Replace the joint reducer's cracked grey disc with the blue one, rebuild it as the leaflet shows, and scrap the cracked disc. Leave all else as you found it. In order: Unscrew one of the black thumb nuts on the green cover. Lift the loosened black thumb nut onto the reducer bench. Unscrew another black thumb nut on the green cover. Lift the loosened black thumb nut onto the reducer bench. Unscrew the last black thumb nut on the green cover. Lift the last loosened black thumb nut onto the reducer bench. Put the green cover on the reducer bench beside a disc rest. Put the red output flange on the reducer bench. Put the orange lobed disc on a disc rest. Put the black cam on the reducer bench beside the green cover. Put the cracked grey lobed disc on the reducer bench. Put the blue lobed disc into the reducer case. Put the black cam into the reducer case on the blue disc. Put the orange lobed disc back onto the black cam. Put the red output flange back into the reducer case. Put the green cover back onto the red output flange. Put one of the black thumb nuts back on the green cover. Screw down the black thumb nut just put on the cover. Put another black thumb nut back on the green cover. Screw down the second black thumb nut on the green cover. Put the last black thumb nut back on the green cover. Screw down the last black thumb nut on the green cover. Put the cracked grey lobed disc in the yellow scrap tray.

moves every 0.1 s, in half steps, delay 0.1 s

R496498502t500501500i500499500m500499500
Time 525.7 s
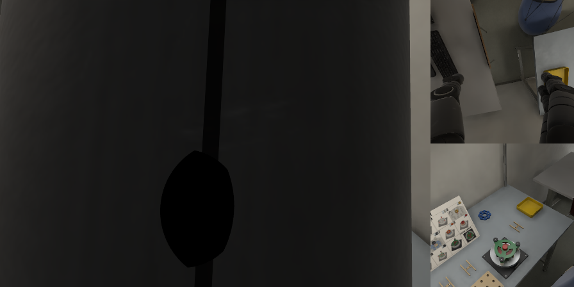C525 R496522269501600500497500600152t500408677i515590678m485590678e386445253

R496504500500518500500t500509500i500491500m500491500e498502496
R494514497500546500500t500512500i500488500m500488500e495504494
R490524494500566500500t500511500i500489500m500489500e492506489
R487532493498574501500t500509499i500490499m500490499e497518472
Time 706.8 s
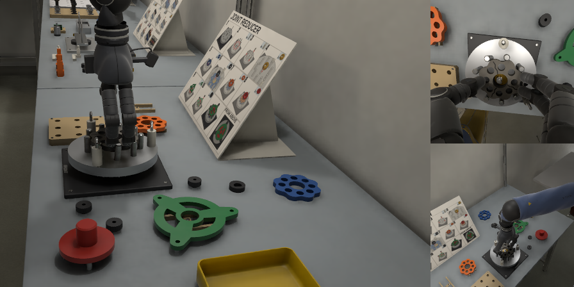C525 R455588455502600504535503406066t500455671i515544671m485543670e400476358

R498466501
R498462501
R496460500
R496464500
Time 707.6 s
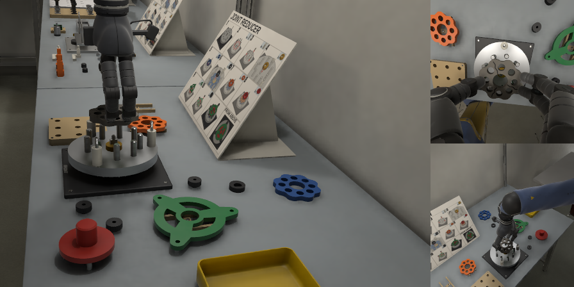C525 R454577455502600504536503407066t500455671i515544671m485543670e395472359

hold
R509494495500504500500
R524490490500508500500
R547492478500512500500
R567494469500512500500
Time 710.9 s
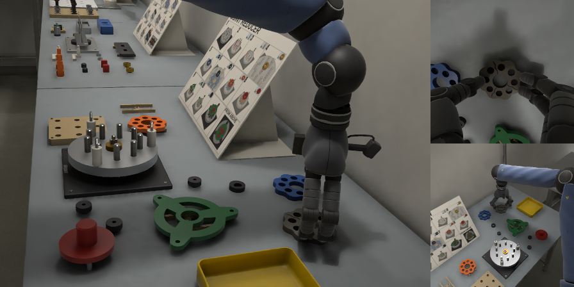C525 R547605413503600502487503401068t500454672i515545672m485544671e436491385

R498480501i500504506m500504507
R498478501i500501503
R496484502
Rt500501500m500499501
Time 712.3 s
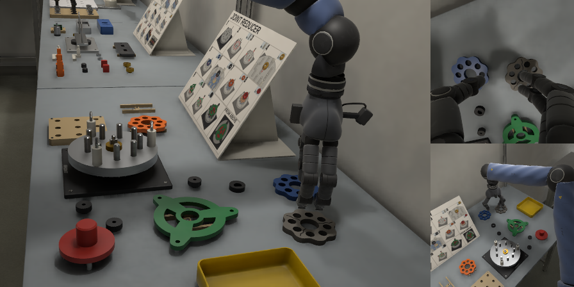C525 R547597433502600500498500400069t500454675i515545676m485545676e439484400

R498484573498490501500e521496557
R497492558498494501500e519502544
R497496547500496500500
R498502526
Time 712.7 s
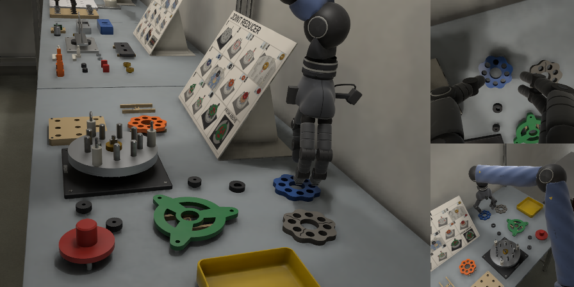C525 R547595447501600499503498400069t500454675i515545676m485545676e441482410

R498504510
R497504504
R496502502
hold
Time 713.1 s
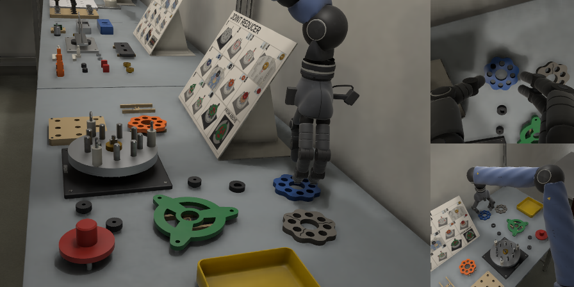C525 R547597448501600499504499400069t500454675i515545676m485545676e442483410

hold
hold
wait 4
R496504497
R495510496
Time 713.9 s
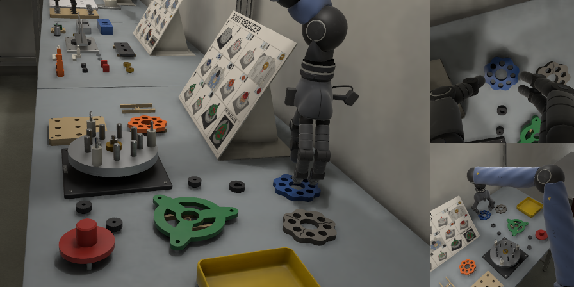C525 R547598448501600499504499400069t500454675i515545676m485545676e442483409

R496514497
R497514499
R496516502
R496518502
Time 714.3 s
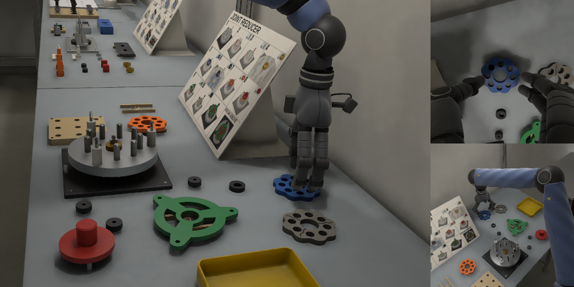C525 R547602448501600499504499400069t500454675i515545676m485545676e443485409

R497516499
R497512499
R497504499
R496500502
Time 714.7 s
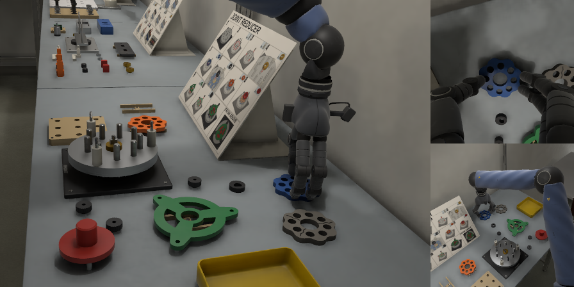C525 R547605448501600499504499400069t500454674i515545676m485545676e444486408

R498502501t500499500
hold
R497500499
Rt500499501
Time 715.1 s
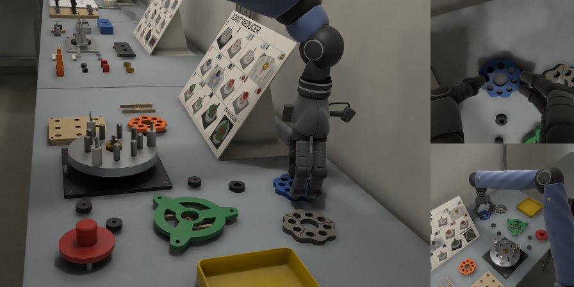C525 R547605448501600500504500400069t500454674i515545676m485545676e444487408

Rt500503496i500496494m500496494
R498506501t500505493i500495493m500495493
R498510501t500505493i500495493m500495493
R496506502t500505498i500499501m500498501
Rt500509502i500494502m500494502
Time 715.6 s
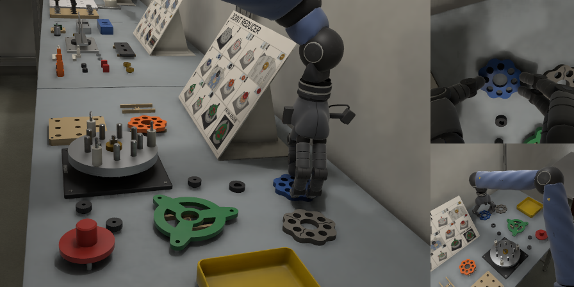C525 R547606448501600500504499400067t500454668i515543670m485543670e444487408

R497496499t500513502i500490502m500490502
R497492499t500515499i500488499m500488499
R497488499t500516497i500488497m500488497
R496480500t500516495
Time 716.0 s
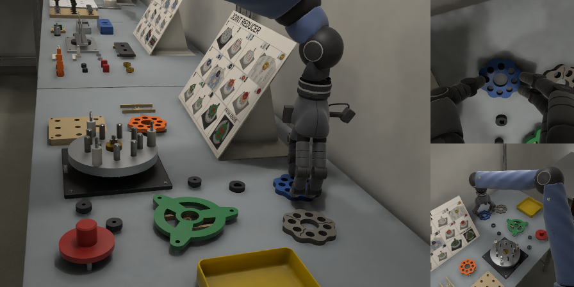C525 R547605448501600500504500400066t500455672i515543673m485543673e444487408

R496468502
R496462502
R497472499
hold
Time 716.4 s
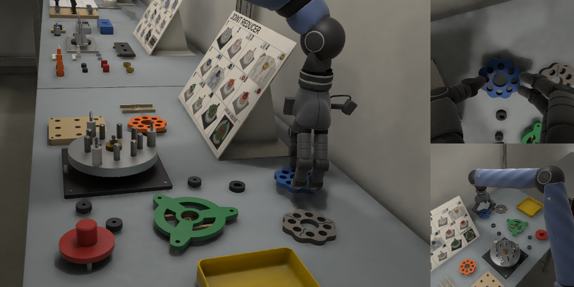C525 R547600448501600499504499400065t500455671i515543672m485543672e442484409

hold
hold
R484490504500498500500e503508494
R466482504500496500500
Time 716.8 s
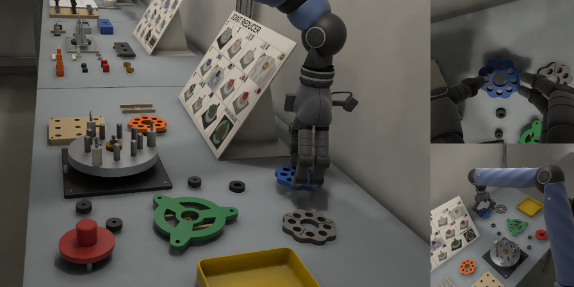C525 R546600448501600499504499400066t500455671i515543672m485543672e442484408

R445472504500494500500
R425464503500492500500
R409456507500492500500
R403454508501494502500
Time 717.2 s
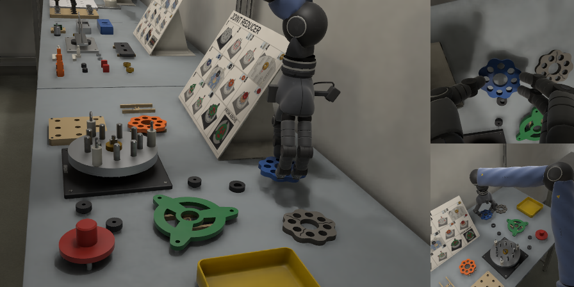C525 R533594448501600499509499400066t500455671i515543672m485543672e432477398

R401454509501492502500
R400454507499492503500e454482450
R400454507499492503500e454484452
R400456507499492503500
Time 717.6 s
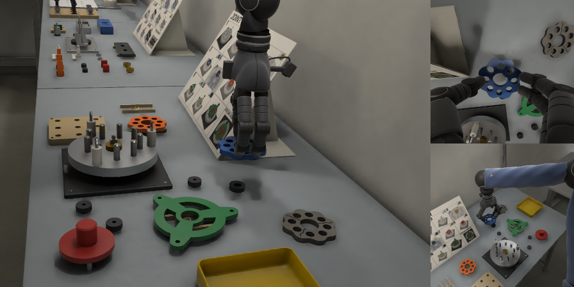C525 R512584450502600499515499401066t500455671i515543672m485543672e420472385

R398458508499492503500
R396462509501492502500
R394472508502492504500
R393484506500492504500
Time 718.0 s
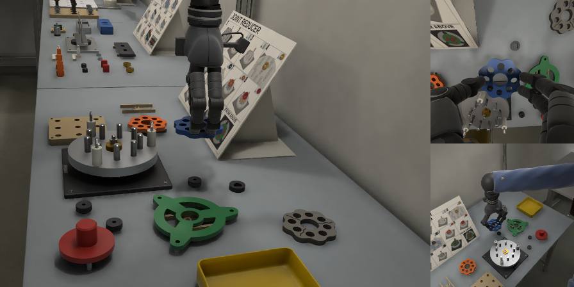C525 R490577452503600500521500402066t500455671i515543672m485543672e408468375

R393492506499492503500
R394498508499492503500
R401504509499492503500
R414508509501492502500
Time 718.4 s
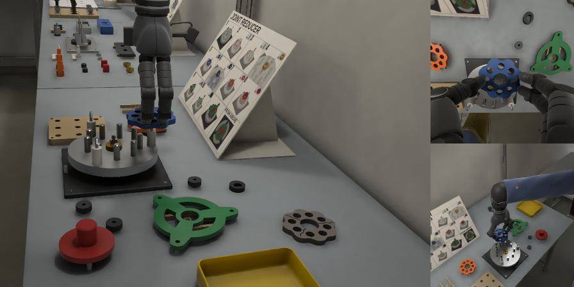C525 R467576453502600500527499404066t500455671i515543672m485543672e399469366

R436518506502494504500
R454526503500496504500
R477522503
R490514503501498502500
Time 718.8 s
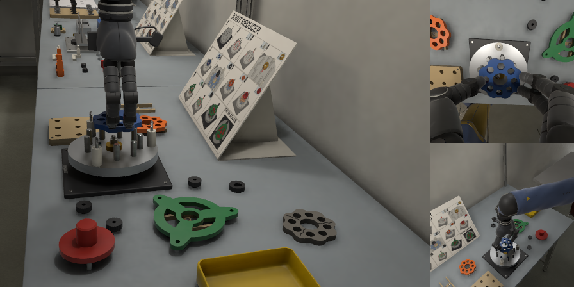C525 R454581454501600500531499405066t500455671i515543672m485543672e398472362

R496506500
R496502500
hold
hold
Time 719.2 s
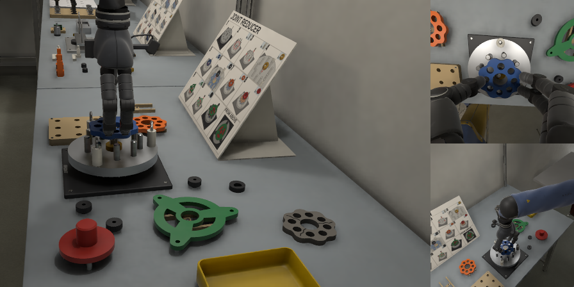C525 R454583455501600500531500405066t500455671i515543672m485543672e399473361

hold
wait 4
R498504501
R498510501
R498512501
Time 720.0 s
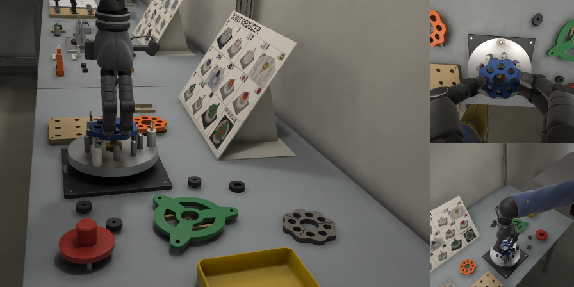C525 R454585455500600500531500405066t500455671i515543672m485543672e400473361

R497512499
R497512499
R498512501
R496512502
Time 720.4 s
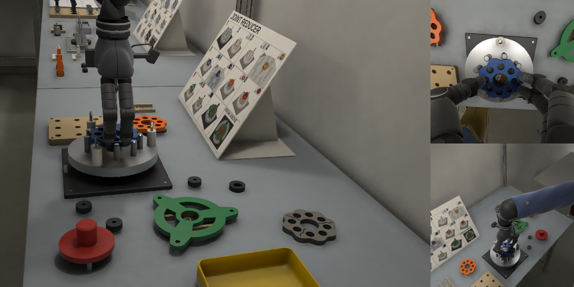C525 R454588455500600500531500405066t500455671i515543672m485543672e401475361

R496512502
R498508501
R498508501
R498508501
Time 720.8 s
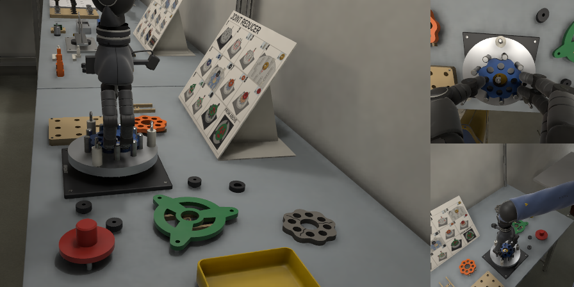C525 R454591455500600500531500405066t500455671i515543672m485543672e403476361

R497508499
R496508500e509518491
R496506502e510516493
hold
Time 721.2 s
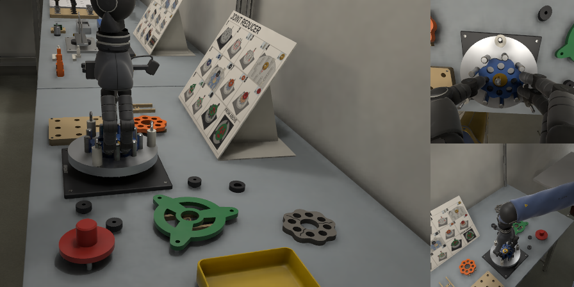C525 R454593455500600500531500405066t500455671i515543672m485543672e404478360

R498498501
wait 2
R497496499t500508499i500494499m500494499
R497492499t500501500i500500501m500500501
R498492501t500498502i500502502m500502502
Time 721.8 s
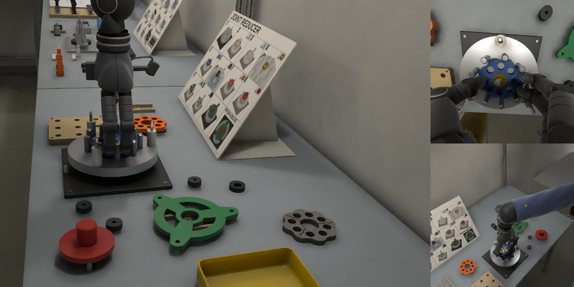C525 R454593455500600500531500405066t500455671i515543672m485543672e404478360

Rt500497505i500503505m500503505
R496494502t500495505i500504505m500504505
Rt500492503i500508504m500508504
Rt500484501i500517502m500518502
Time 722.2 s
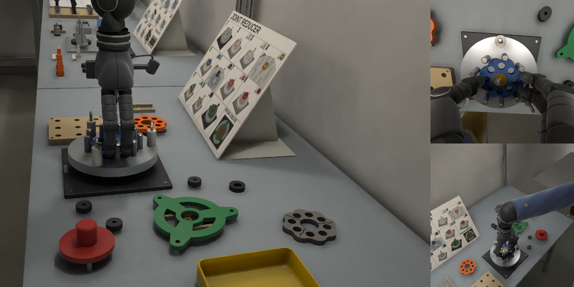C525 R454592455501600500531500405073t500451676i515546677m485546677e404477360

Rt500484500i500518500m500519500
Rt500492500i500515499m500516499
Rt500499500i500503499m500503499
R498494501t500502500i500497500m500497500
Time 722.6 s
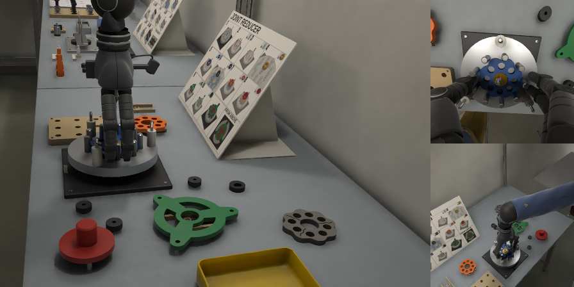C525 R454592455500600500531500405106t500436676i515565678m485565678e404477360

R498484501t500502500m500495500
R497470499
R496448500
R501434502t500502500i500496500m500496500
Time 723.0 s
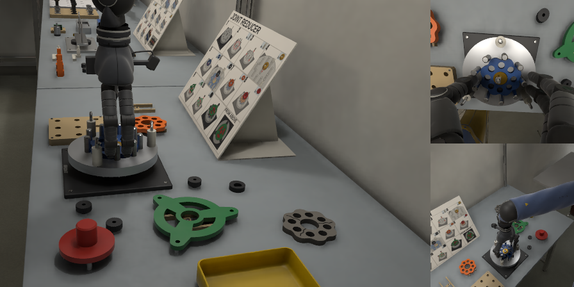C525 R454588455500600500531500405100t500438676i515561678m485561678e401475360

R520442499t500509500i500488500m500488500
R540460495500502500500t500509500i500488500m500487500
R557478493t500509500i500488498m500488497
R563488492500502500500t500506500i500488490m500488490
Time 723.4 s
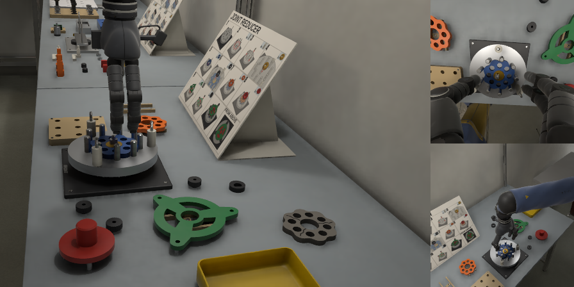C525 R461577454501600501530501405082t500446676i515551678m485550678e399470364

R565492491499502498500t500507497i500488486m500487484
R563494492499502498500t500510490i500488485m500488486
R563498492499504498500t500512485i500489490m500489491
R565500491t500512486i500491496m500497497
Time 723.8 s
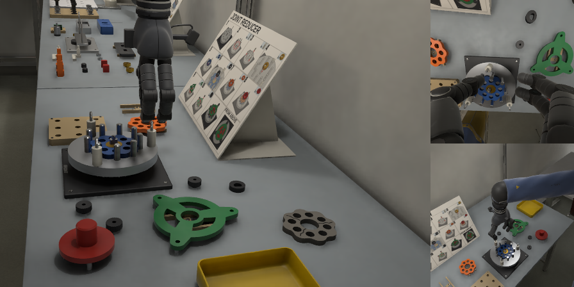C525 R475576452500600501529501404055t500457671i515534663m485534662e404469370

R565502491499502498500t500509491i500498499m500496499
R562506490501502497500t500506496i500497500m500497500
R561516491501504497500t500505499
R559524492t500498504i500498499m500499499
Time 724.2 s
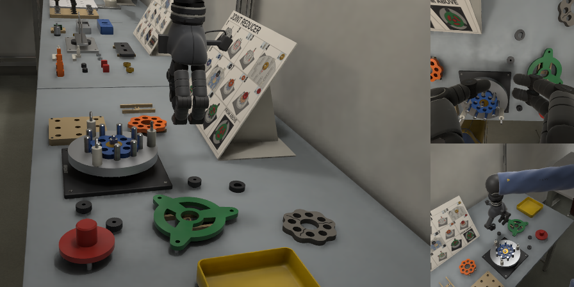C525 R490578449500600501527501404038t500468659i515529660m485529660e410469376

R555532494499502498500t500497504i500496499m500497499
R551538494499502498500t500500499i500499500m500499500
R546542494501502497500t500504497
R545542492501504497500i500501500
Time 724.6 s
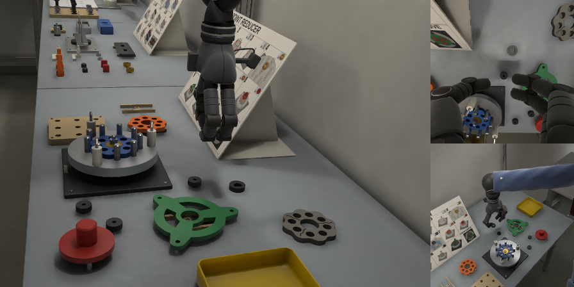C525 R503586448500600500525500403036t500468660i515526660m485527660e419473381

R545542492i500501500e541534510
R544544493
R536542495501502497500t500501500
R526534498
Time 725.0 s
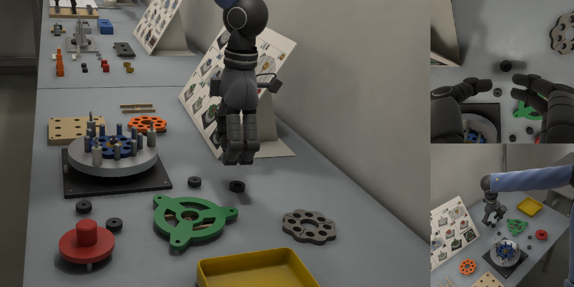C525 R514597446500600500523500403034t500471659i515527660m485527660e426479384

R512522498
R503510501
R498504501
R498502501
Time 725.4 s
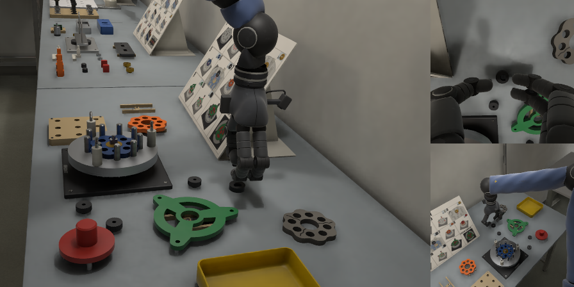C525 R517602446501600501523501403034t500471659i515527660m485527660e428481384

hold
hold
hold
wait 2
R496504500
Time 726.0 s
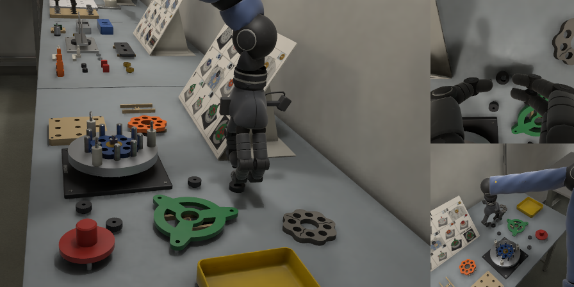C525 R517602446501600501523501403034t500471659i515527660m485527660e428481384

R496510500
R497514499
R497516499
R496518502
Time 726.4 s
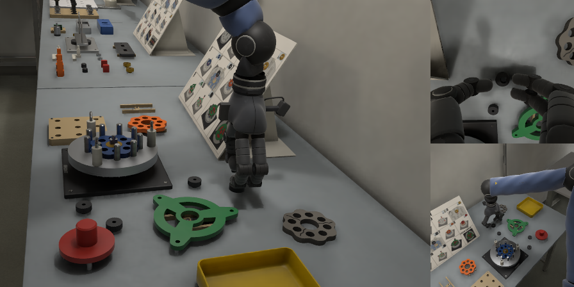C525 R517606446501600501523500403034t500471659i515527660m485527660e429482384

R496518502
R498516501500500500500
R497512499
R496506500
